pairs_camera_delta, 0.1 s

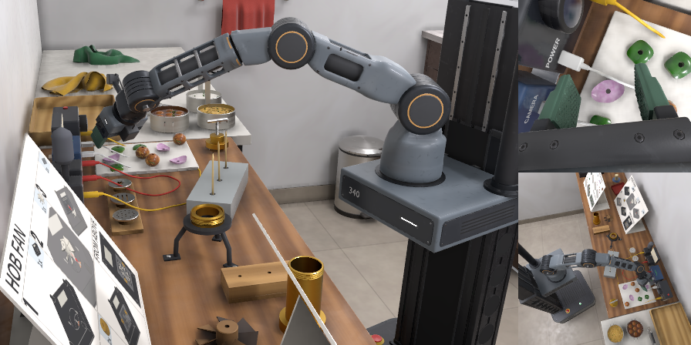R -355 -87 1493, -53 47 71, 69 -25 68, 61. Base. Camera 576, 3 -92 -38

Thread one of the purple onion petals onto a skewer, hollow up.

position x=-4 y=+14 z=+4 rotation rx=+0.1 ry=-4.0 rz=-1.6
